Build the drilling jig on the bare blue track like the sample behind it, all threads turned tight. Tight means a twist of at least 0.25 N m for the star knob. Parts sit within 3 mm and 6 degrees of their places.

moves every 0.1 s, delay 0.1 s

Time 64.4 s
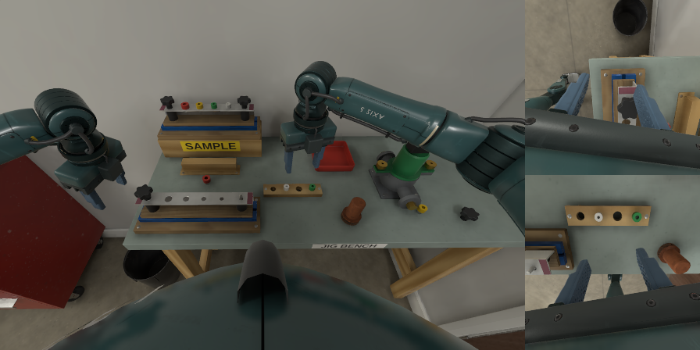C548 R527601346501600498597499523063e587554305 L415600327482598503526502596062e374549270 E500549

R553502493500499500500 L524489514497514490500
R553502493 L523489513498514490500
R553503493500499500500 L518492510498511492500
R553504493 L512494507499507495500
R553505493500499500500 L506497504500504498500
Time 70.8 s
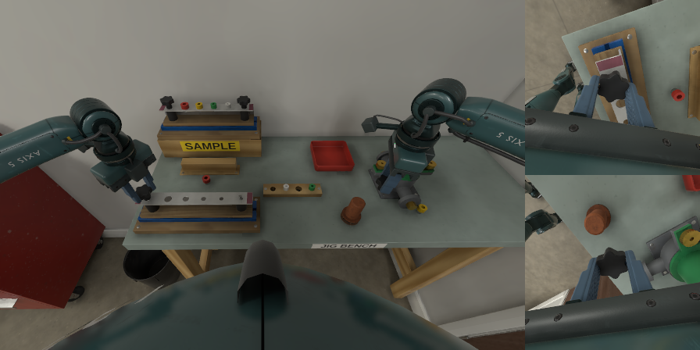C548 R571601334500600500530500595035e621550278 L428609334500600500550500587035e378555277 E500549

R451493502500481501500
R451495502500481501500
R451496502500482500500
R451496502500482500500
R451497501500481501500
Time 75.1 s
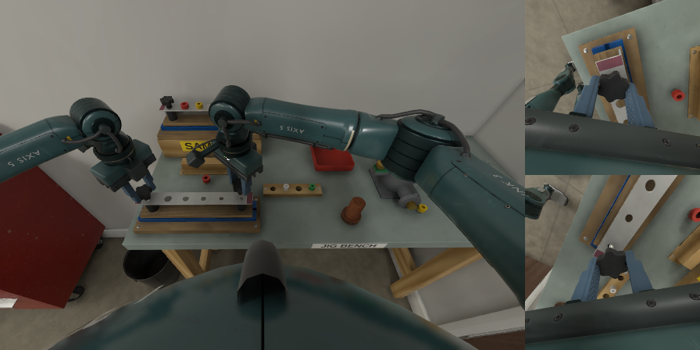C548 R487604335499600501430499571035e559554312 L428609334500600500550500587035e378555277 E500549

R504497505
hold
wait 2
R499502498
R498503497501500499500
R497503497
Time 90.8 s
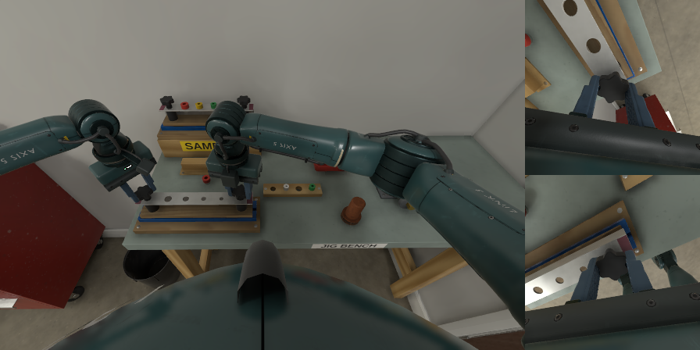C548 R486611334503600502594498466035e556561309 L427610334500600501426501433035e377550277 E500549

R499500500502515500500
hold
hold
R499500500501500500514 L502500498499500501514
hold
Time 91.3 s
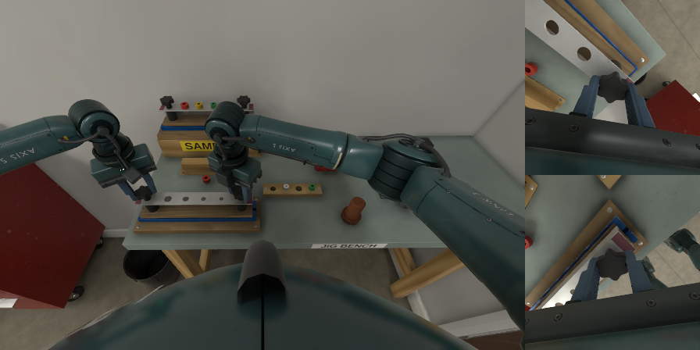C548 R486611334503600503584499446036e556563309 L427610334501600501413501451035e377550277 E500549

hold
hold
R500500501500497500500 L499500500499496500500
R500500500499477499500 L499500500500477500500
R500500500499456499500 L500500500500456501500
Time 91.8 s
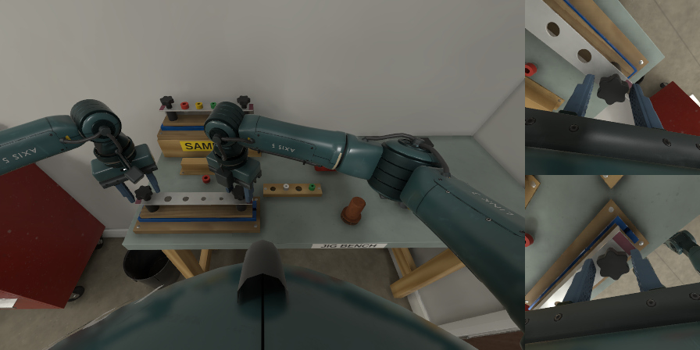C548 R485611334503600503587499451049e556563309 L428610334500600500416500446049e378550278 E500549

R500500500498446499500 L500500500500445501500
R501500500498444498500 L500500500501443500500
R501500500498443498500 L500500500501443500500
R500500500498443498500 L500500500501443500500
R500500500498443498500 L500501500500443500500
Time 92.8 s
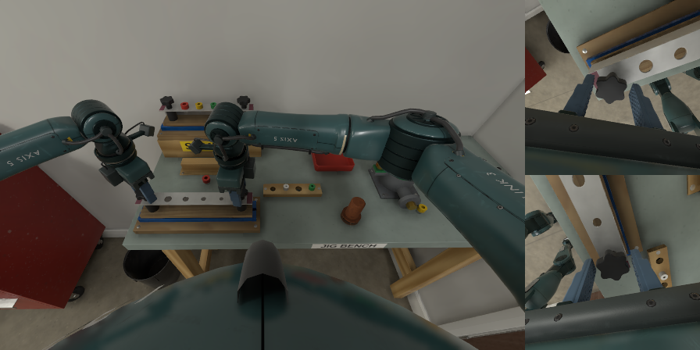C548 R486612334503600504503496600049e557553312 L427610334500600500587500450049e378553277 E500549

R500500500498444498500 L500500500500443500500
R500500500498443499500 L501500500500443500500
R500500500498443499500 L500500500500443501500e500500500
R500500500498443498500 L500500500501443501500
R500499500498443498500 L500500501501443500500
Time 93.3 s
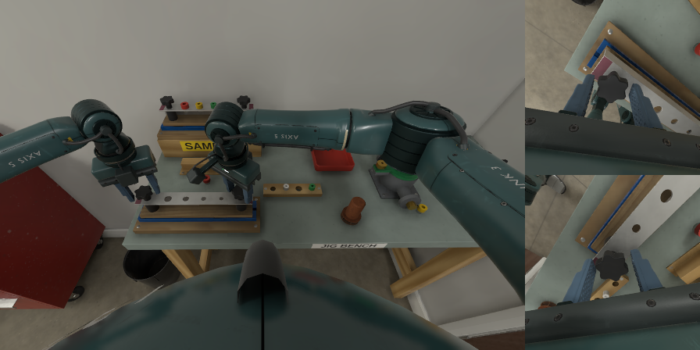C548 R486612334502600504415500553049e557550312 L427610334500600499587501550049e378555277 E500549

R500500500498443498500 L500500500501443500500
R500500500498443498500 L500500500500443500500
R500500500498447498460 L501500500500448500460
R500500500499467499460 L500500500500467500460
R500500500500488500460 L500500500500487501460
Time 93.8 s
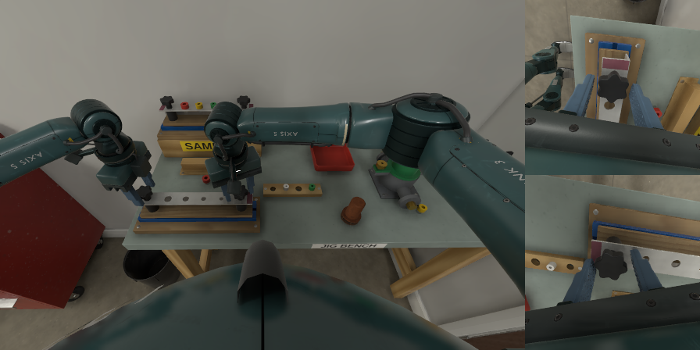C548 R486611334503600504409504458044e556547313 L428610334500600500506500600045e379557277 E500549

R500500500500498500460 L500500500500498500460
hold
hold
R499500500500504500500 L500500499500504500500
R499500500501523501500 L500500499500523500500
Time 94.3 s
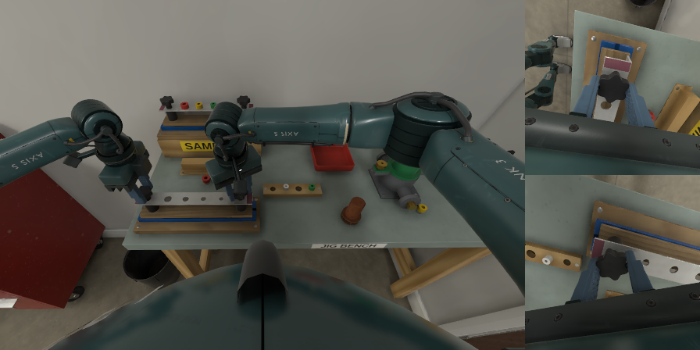C548 R486611334503600504411505454035e556547313 L427610334500600500502500600035e379557277 E500549

R499500500501544502500 L500500499500544500500
R499500500502554502500 L500500500499554500500
R498500500503555502500 L500500500499556500500
R498500500503556503500e501508499 L500500500499556500500
R498500500503556503500 L500500500499556500500e499495501
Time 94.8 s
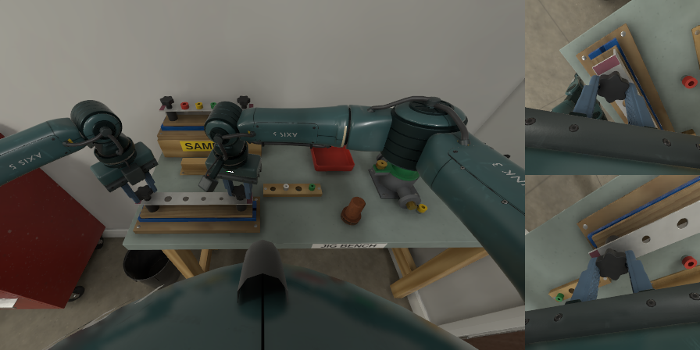C548 R486612334504600503406503534035e556548313 L427610334500600500575500566035e378556277 E500549

R498500500503555503500 L500500501498556500500
R498500500503555503500 L501500501498556500500
R498500500503556503500 L501500501499556500500
R498500500504556503500 L501500501499556500500
R498500500504555503500 L502500501499556500500
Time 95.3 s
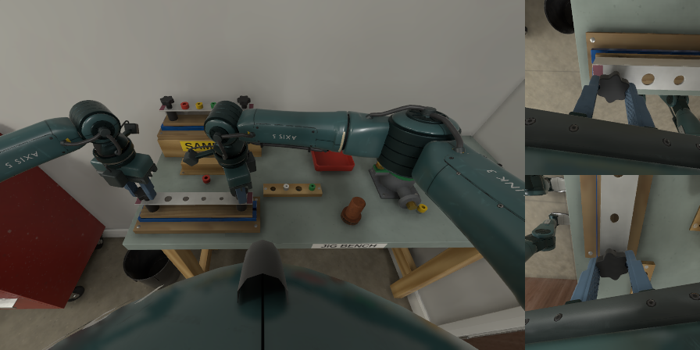C548 R486612334504600502481499598035e556552312 L427610334500600500595500470035e378554276 E500549

R498500500505555503500 L502500501499556500500
R498500500505556502500 L502500501499556500500e501494504
R498500500505556502500 L503500501498557500500
R499500500505555502500e500512497 L503500500498557500500
R499500500505555501500 L503500500499556500500
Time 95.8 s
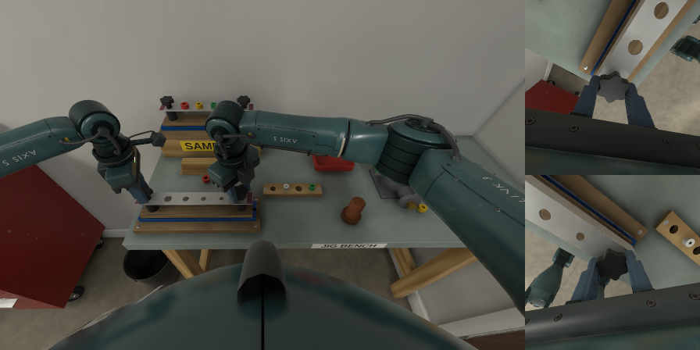C548 R486612334503600501574497568035e557555311 L427610334499600500523500403035e377552277 E500549

R499500500504555501500 L503500499498556500500
R499500500504556501500 L503500499498557500500
R499500500504556501500 L503500499498557500500
R499500500504555501500 L503500498498556500500
R499500500504555501500 L503500498498556500500
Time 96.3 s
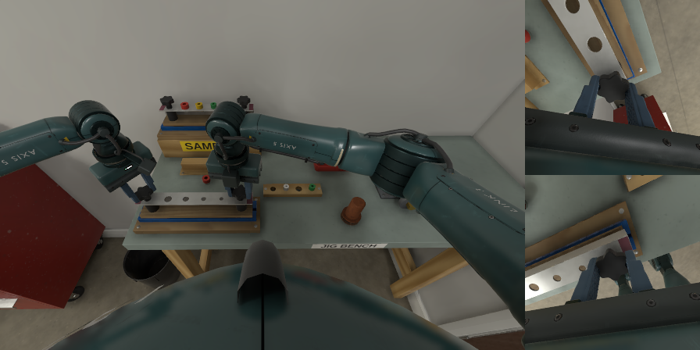C548 R486612334503600502596498473035e556561310 L427610334500600501428501430035e377551277 E500549

R499500500503556501500 L503500498498556501500
R499500500503556502500 L502500497498556501500
R499500500503552502500 L502500497498553501500
R499500500503533502500 L501500497498534502500
hold
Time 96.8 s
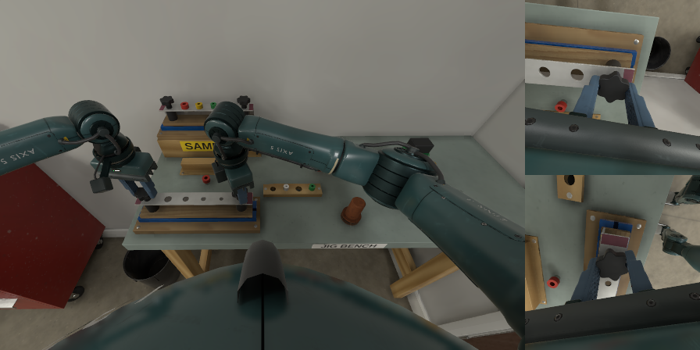C548 R486612334504600502532500405035e555566308 L427610334501600501402501520035e377550277 E500549

hold
R499500500502500501500
hold
L500500499500500500500
hold
hold
hold
L500500500500500500500
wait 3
R499500500502500501514 L500500500500500500514
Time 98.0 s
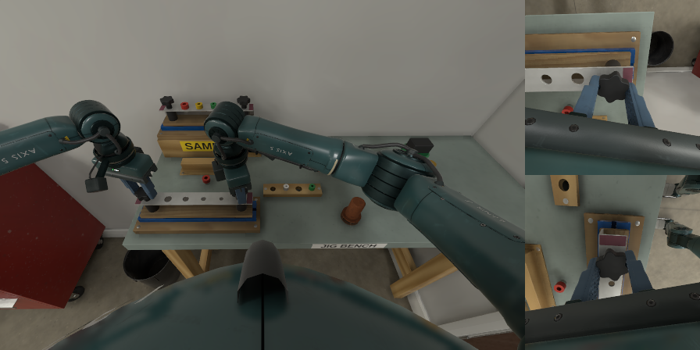C548 R486612334504600502528501404035e554567307 L427610334501600501403501525035e377550277 E500549

hold
hold
hold
R501500501501499500500 L500500500500499500500
R500500500500484500500 L500500499499484501500
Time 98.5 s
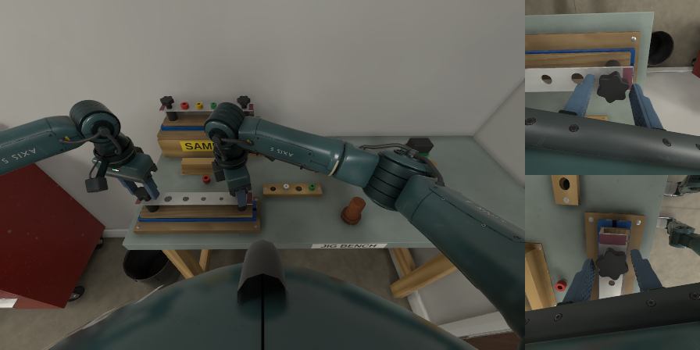C548 R486612334503600503528502404049e555567307 L427610334501600501403501525049e377550277 E500549

R500500500499461499500 L500500498499461501500
R500500500498446498500 L501500498500446501500
R500500500498442498500 L500500499500442501500
R500500500498441498500 L500500500500441500500
R500500500498441498500 L500500500501440500500
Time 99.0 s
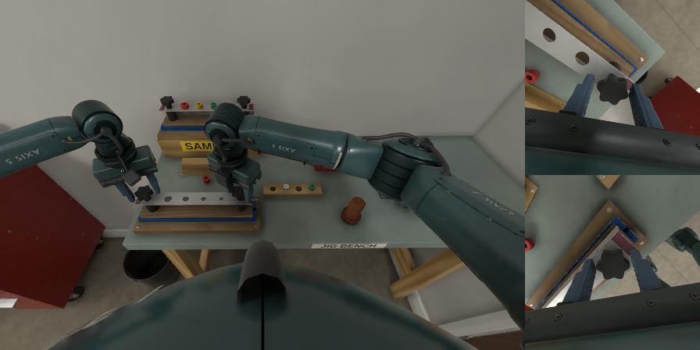C548 R486612334503600504588499453049e556563309 L427610334499600499415499448049e378551278 E500549

R500500500498441498500 L500500499501441500500
R500499500498441498500 L500500500501441500500
R500500500498441498500 L500500500500441500500e500500500
R500500500498441498500 L500501500500441500500
R500500500497441498500 L500500500501441501500
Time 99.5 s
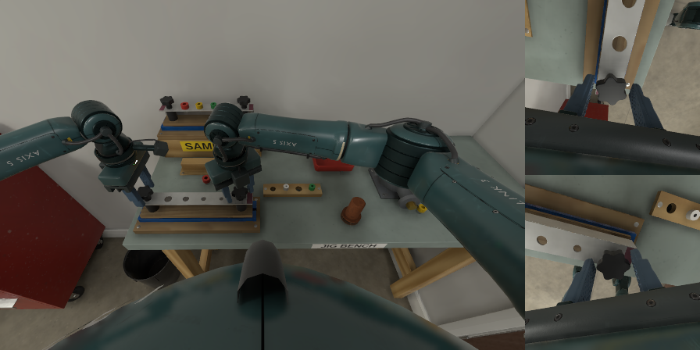C548 R486612334503600504582495557049e556557311 L428611334500600499507499400049e378553277 E500549

R500500500497441498500 L500500500501440501500
R499500500498441499500 L500500500501440500500
R500499500498440499500 L500500500500441500500
R500500500498440498500e500496501 L500500500500441500500
R500500500498441498500 L501500500501441500500
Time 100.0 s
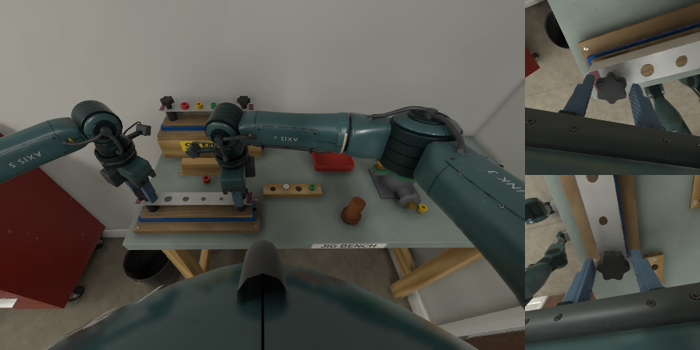C548 R486612334503600504476497597049e557552312 L427610334500600499596500471049e378555277 E500549

R500500500498441498500 L501500500501441501500e500500500
R500500500498441498500 L500500500500441501500
R500500500498441498500 L500500501501441500500
R500500500498441498500 L500500500501441500500
R500500500498441498500 L500500500501441500500
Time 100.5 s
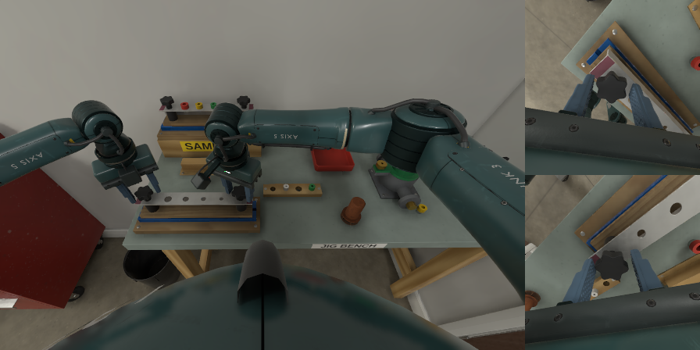C548 R486612334503600504406501535049e557549313 L428611334500600500578500563049e379556277 E500549

R500500500498441498500 L500500500500441500500
R500500500498441498500 L500500500500441500500
R500500500498441498460 L500500500500441501460
R500500500498456499460 L500500500500455501460
R500500500499479499460 L500500500500479500460
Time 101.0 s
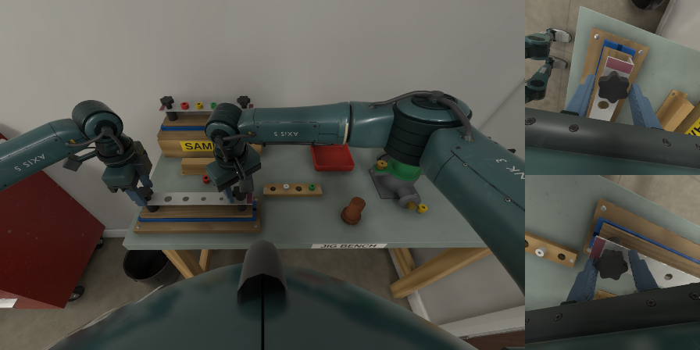C548 R486612334503600504424505435039e556546313 L428611334500600499482501598042e379559276 E500549

R499500500500495500490 L500500499500495500462
R499500500500500500490
R499500500501516500490 L500500499500516500500
R499500500502540501490 L500501499500540500500
R499500500502556501500 L499501499499556499500e498492501
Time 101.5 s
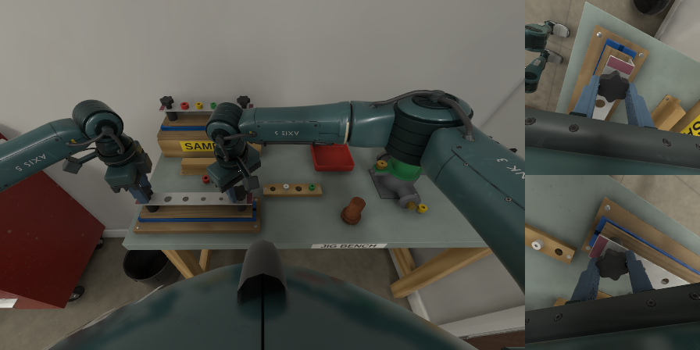C548 R486612334503600504421504439036e556546313 L428610334500600500488500599035e379559276 E500549

R499500500502561502500 L499501499499561499500
R499500500503561502500e500508499 L499501500499561499500
R499500500503561502500 L499501500499561500500
R498500500503561503500 L500501501498561500500
R498500500503561503500 L500501501498561500500
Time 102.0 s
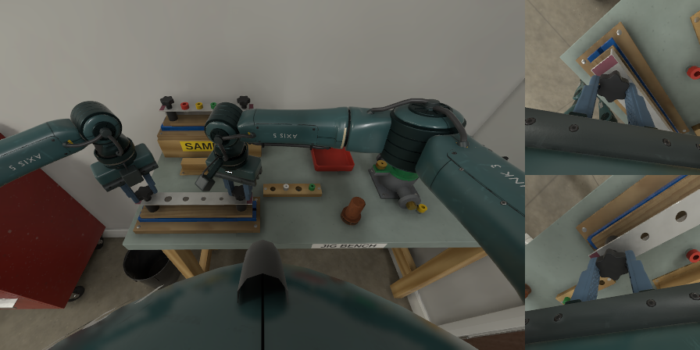C548 R486612334504600503410502544035e556549313 L427611334500600501584500555035e378556276 E500549

R498500500503561503500 L500501501499561500500
R498500500503561503500 L501501502499561500500
R498500500504561503500 L501501502499561500500
R498500500504561503500 L502501502499561500500
R498500500505561503500 L502501501499561500500
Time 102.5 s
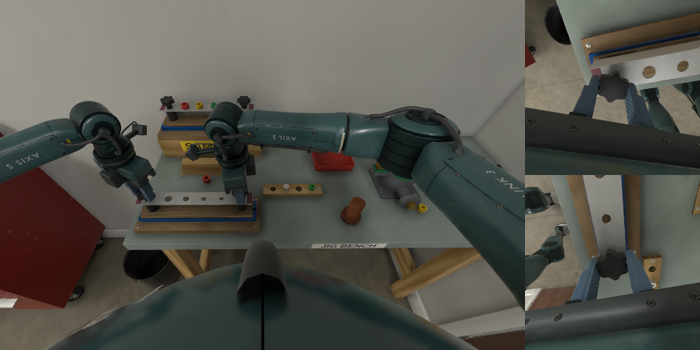C548 R486612334504600502501498600035e556552312 L427611334500600500586500449035e378554276 E500549

R498500500505561503500 L503501501499561500500
R499500500505561502500 L503501501498562500500
R499500500505560502500e500512497 L504501500498562500500
R499500500505560501500 L504501500498561500500
R499500500504561501500 L504501499498561500500
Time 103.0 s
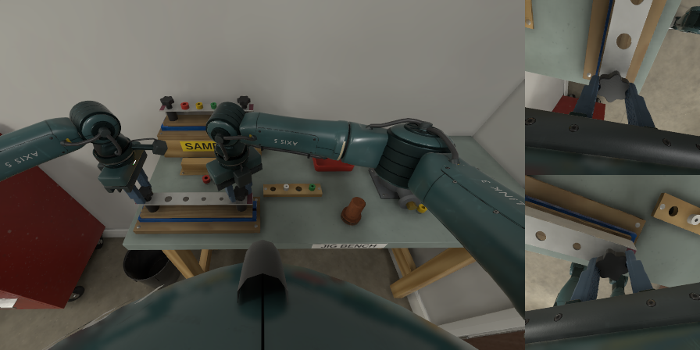C548 R486612334503600502590497543035e557557311 L427611334499600501491501400035e378553277 E500549

R499500500504561501500 L504501499498561500500e501495504
R499500500504561501500 L504501498498561500500
R499500500503545501500 L503501498498546500500
R499500500502521501500 L503501497498522500500
hold
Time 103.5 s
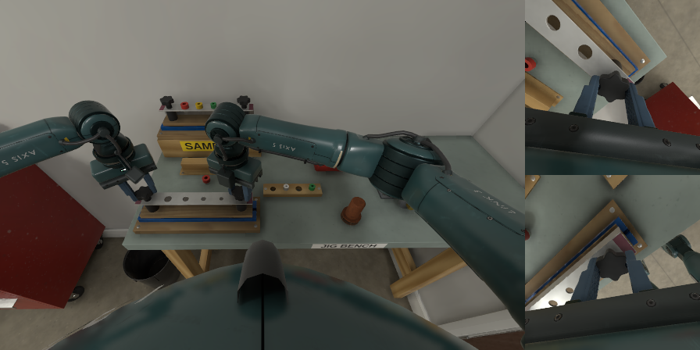C548 R486612334503600503587499451035e556562309 L427611334500600502414501450035e377551277 E500549

L503501497498501501500
R499500500501500500500
hold
R499500500501500500514 L502501497498500501514
hold
hold
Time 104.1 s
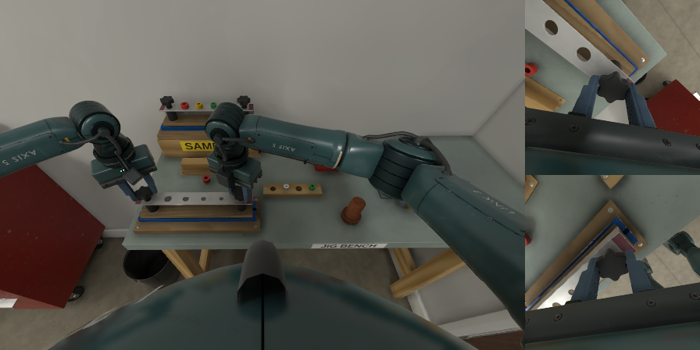C548 R486612334503600503586499449039e556562309 L427611334500600501412501452041e377551277 E500549

hold
hold
R500500500500485500500 L500499500500485500500
R500500500499463499500 L500499500500463500500
R500500500498448498500 L500500500500448500500
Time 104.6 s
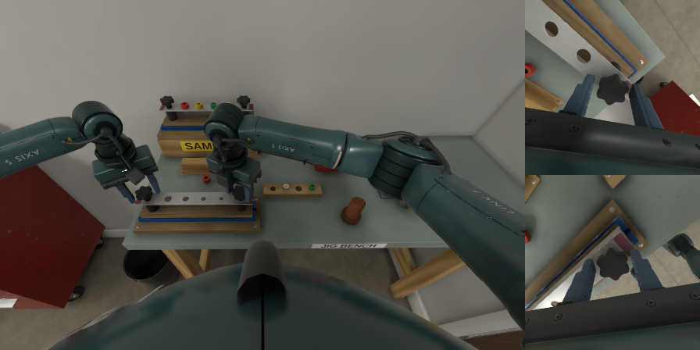C548 R486612334503600504590499456049e556562309 L427611334499600500417499445049e378551278 E500549

R500500500498444498500 L500501500501444500500
R500500500498443499500 L500501500501443500500
R501500500498443499500 L500500500501443500500
R500500501498443498500 L500500500500443500500
R500500500498443498500 L500500500500443501500e501501501
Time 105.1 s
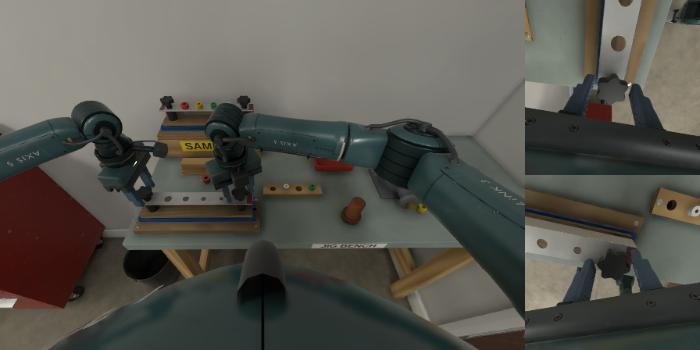C548 R486612334502600504585496552049e557556311 L427611334500600500502500400049e378553277 E500549

R499499500498443498500 L500500500501443501500
R500500500498443498500 L500500500501443500500
R500500500498444498500 L500500500501443500500
R500500500498444499500 L500500500500443500500
R500500500498443499500 L501500500500444500500
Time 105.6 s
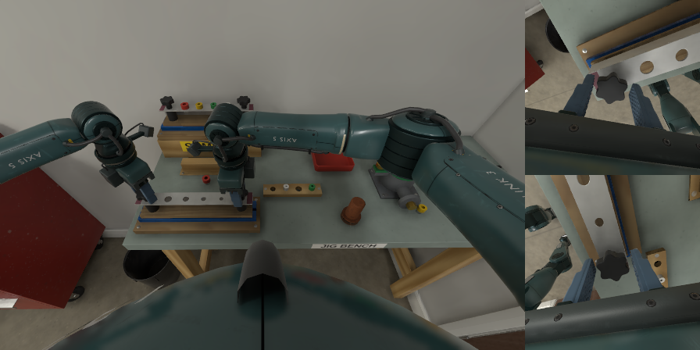C548 R486612334503600504497496600049e556552312 L427611334500600500588500452049e378555277 E500549

R501500500498443498500 L501500500501444501500e500501500
R500500500498443498500 L500500500501443501500
R499500500498443498500 L500500500501443500500
R500500500498443498500 L500500500500443500500
R500500500498443498500 L500500500500443500500
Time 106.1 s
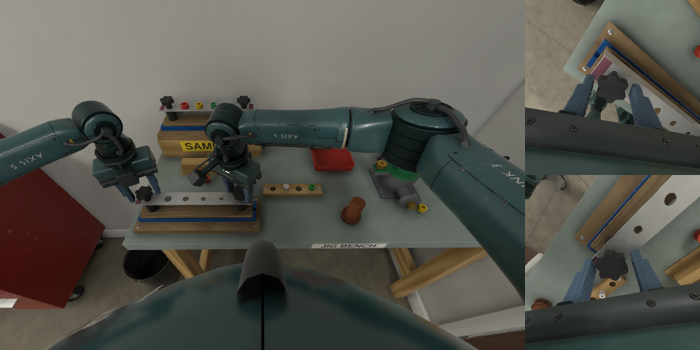C548 R486612334503600504412501547049e556549313 L427611334500600500586500552049e378556277 E500549

R500500500498444498500 L500500500500443500500
R500500500498444498460 L500500500501444501460
R500500500499458499460 L500500500501458501460
R500500500499480500460 L500500500500480500460
R500500500500495500460 L500500500500495500461
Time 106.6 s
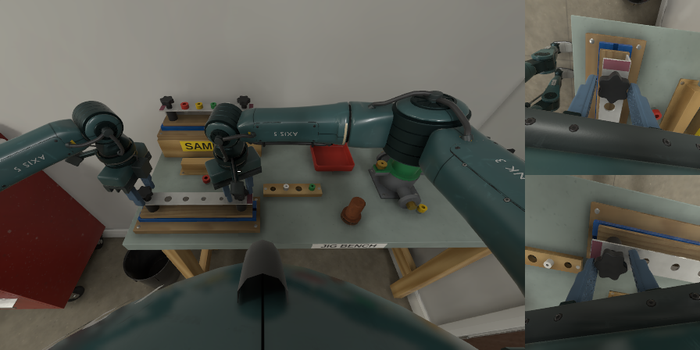C548 R486612334503600504411504455040e556546313 L428611334500600500506500600039e379558276 E500549

hold
R499500500500514500500e500505499 L500500499499512500500
R499500500501536501500 L500500499499529500500
R499500500502551502500 L499500500499541500500
R499500500503556502500 L499500500499544500500
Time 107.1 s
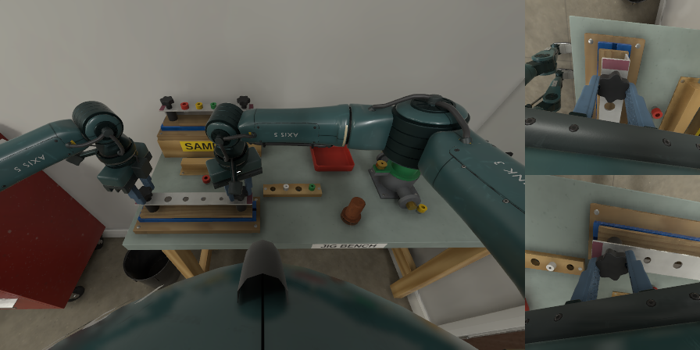C548 R486612334503600503404504472035e556548313 L428611334500600500521500598035e379558276 E500549

R499500500503556502500 L499500500499544500500e499494502
R498500500503556502500 L500500500499545500500
R498500500503556502500 L500500501498545500500
R498500500503556503500 L500500501498544500500
R498500500503556503500 L500500501499544500500
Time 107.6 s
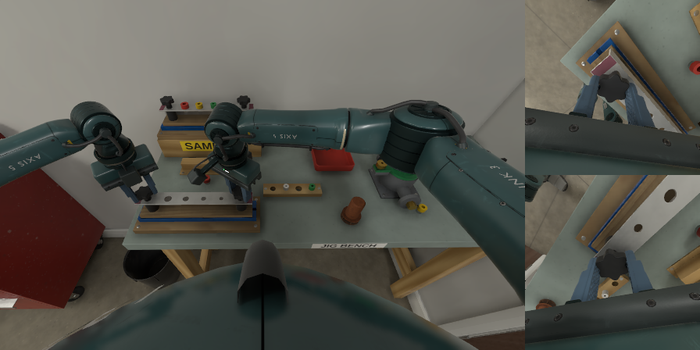C548 R486612334504600503426501567035e556550313 L427611334500600500586500552035e378556276 E500549

R498500500503556503500 L501500501499545500500
R498500500504556503500 L501500502499545500500
R498500500505556503500 L501500502499545500500
R498500500505556503500 L502500502499545500500
R498500500505555502500 L502500501499545500500
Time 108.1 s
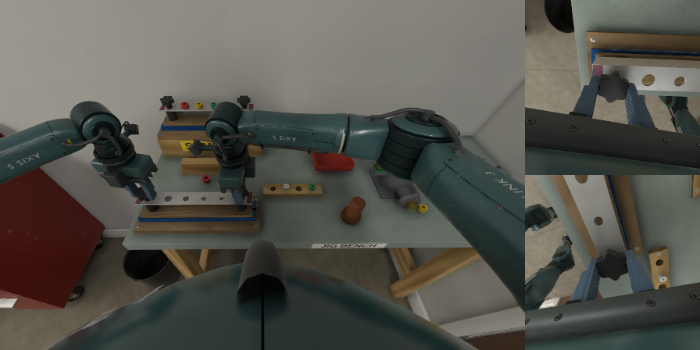C548 R486612334504600502519498598035e556553312 L427611334500600500596500473035e378555276 E500549

R499500500504555502500 L502500501499544500500
R499500500504556502500 L503500501499544500500
R499500500505556501500 L503500501499545500500
R499500500504556501500e499511497 L503501501499545500500e502495504
R499500500504547501500 L503501500499538500500
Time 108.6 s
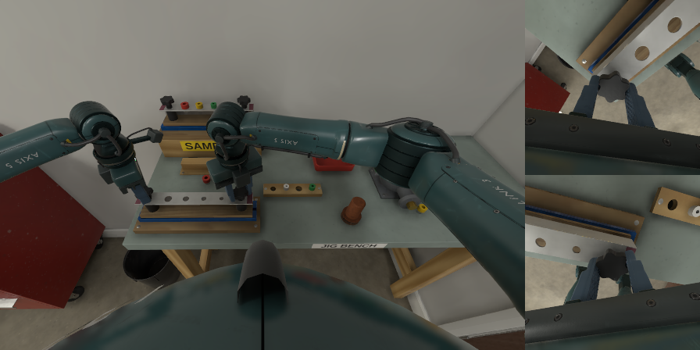C548 R486612334503600502593497535035e557557311 L427611334500600500547501412035e378554276 E500549

R499500500503533500500 L504500500499528500500
R499500500502520500500 L504500500499517500500
hold
hold
R499500500501502500514 L504500499499503500514
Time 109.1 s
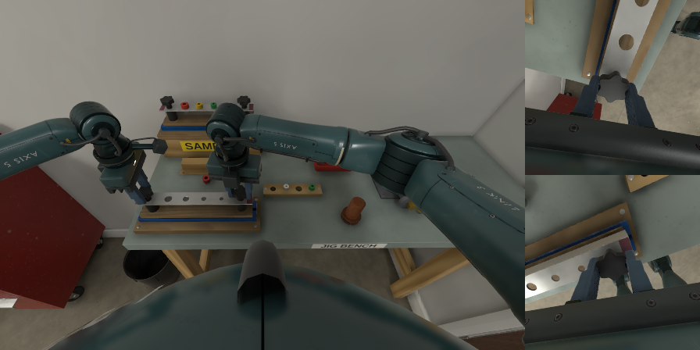C548 R486612334503600503599498485035e557560310 L427611334500600501508501400035e378552277 E500549

hold
hold
hold
hold
R502491500 L501492501
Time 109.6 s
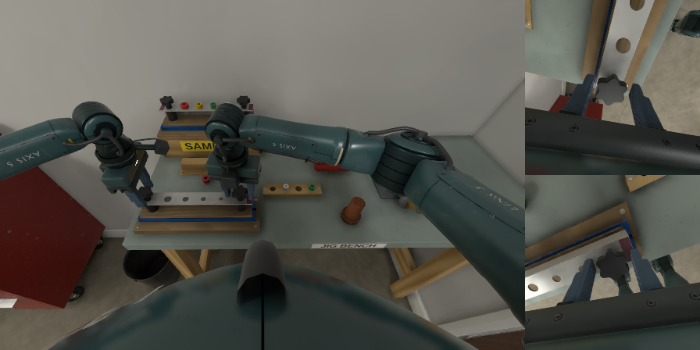C548 R486612334503600503599498483049e556560310 L428611334500600500505500400049e378553277 E500549

R504477501 L504478501
R518474501501496500500 L517471503500497498500
R536480501503490501500 L535475506501493496500
R550488501503487502500 L550482510502490495500
R555493501503486502500 L556488510503488495500
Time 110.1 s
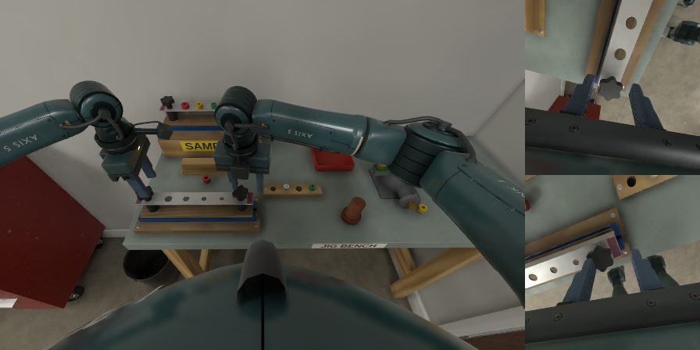C548 R494603334502600506599499490049e565556311 L435601335502600501510500400049e381551282 E500549

R555495501503486502500 L556491510503488494500
R554495500503485502500 L556494510503489494500
R553496500503484502500 L556496510503490495500
R553499501503483502500 L556498510503491495500
R553501501503482502500 L556499510503491495500
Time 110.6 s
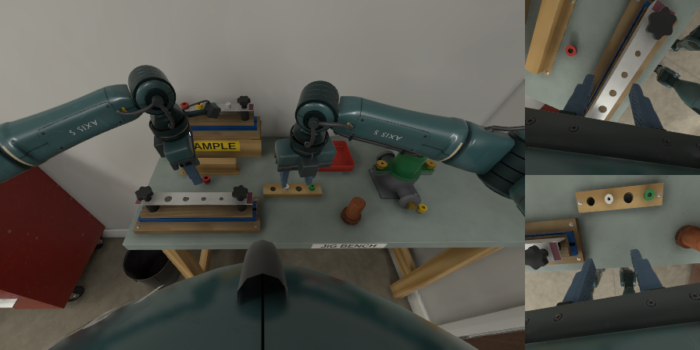C548 R522600334495599512598503517049e595554301 L465596340511599507530503405049e396555297 E500549

R554503500504482502500 L556500510503491495500
R554505500504483502500 L556503510503490495500
R554507500503484502500 L555507510503490494500
R554509500503484501500 L554512510503490494500
R554510500503485501500 L553516510503489494500
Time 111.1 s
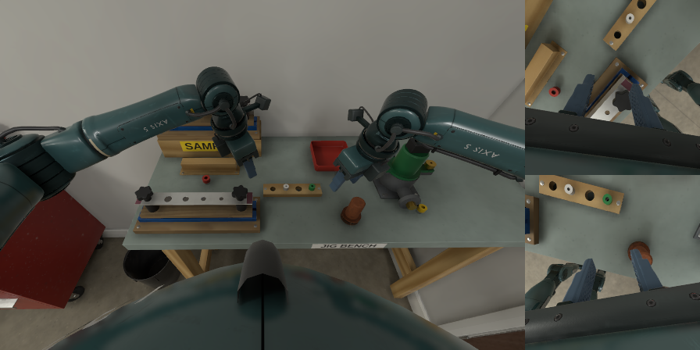C548 R554602334486598516587504550049e622550276 L498598345520597514549503413049e421559308 E500549

R554510500503486502500 L552521509503489494500
R554512500503486502500 L550525509503490495497
R553513500503487501500 L547527509504490495497
R553514500502487501500 L545530509504491495500
R553514499502487502500 L538528508503492495500
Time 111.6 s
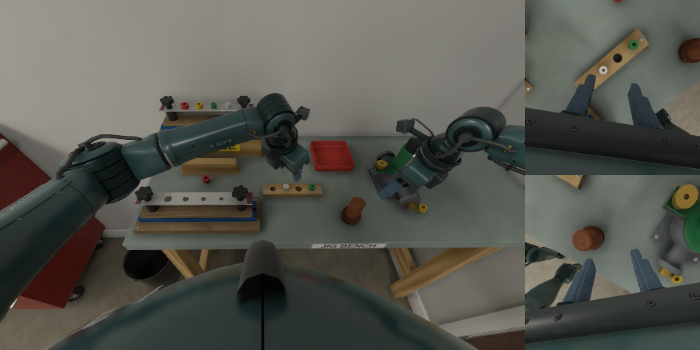C548 R580608334480596518573503568049e630547260 L523609349524594522564502423046e439565310 E500549

R553515499503488502500 L529523505502494496500
R552515500503489501500 L517514503
R551515500503489501500 L506506501
R544514500502490501500
R534511499502492501500
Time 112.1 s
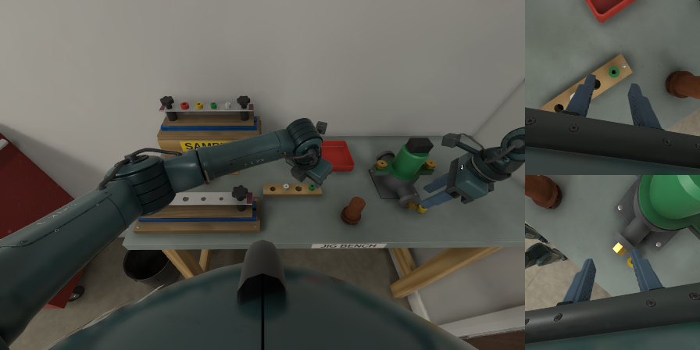C548 R608616334473595517557501582049e632545252 L536618352527592527570500429046e452569307 E500549

R520507500501495500500 L499501501500499500500
R508503500
L500500500500500500500
hold
R500500500500500500492 L500500500500500500492
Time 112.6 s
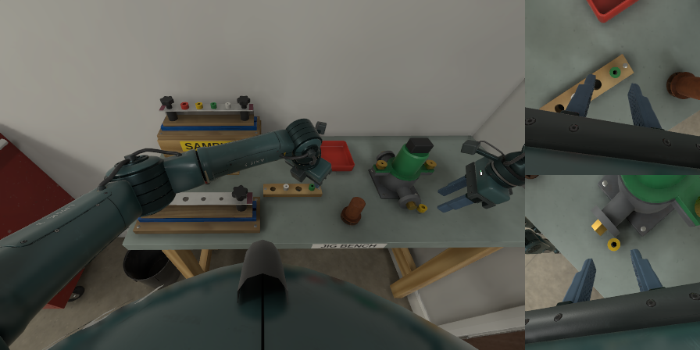C548 R618619334471594517550500586049e632546252 L536619352527592527571500430046e452569307 E500549

R498506501 L502506501
R495517504500500500491 L505515503500501500486
R493524506 L508522504
R493525506 L509523504
R494522505e496506511 L507520504
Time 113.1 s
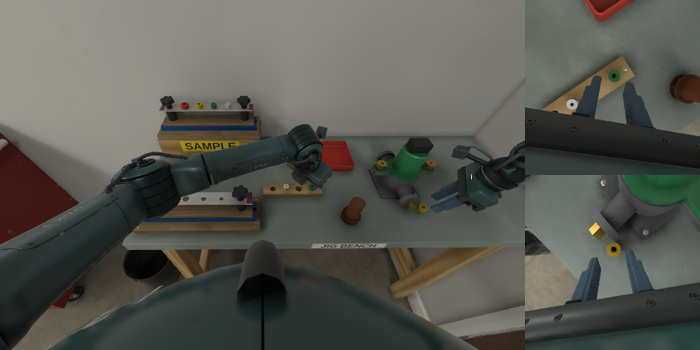C548 R617625335471594517550500586035e631549255 L538624353527592527570500429032e455570306 E500549

R495517503 L505515504
R497510503 L502510503
L501504501501500500500
hold
hold
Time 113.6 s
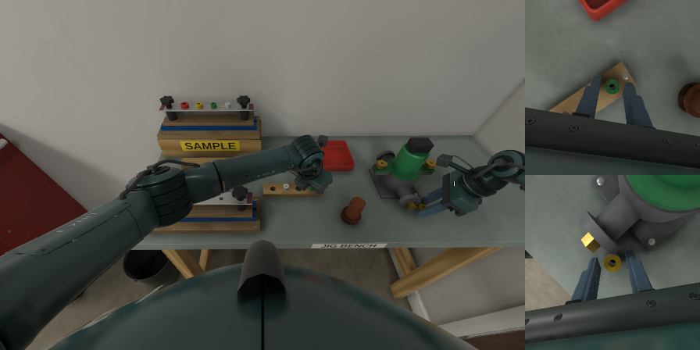C548 R614633337471594517550500586035e630551258 L540631354527592527570500429032e459572304 E500549

hold
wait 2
R501500499
hold
hold
R500500500500500500465 L500500500500500500468
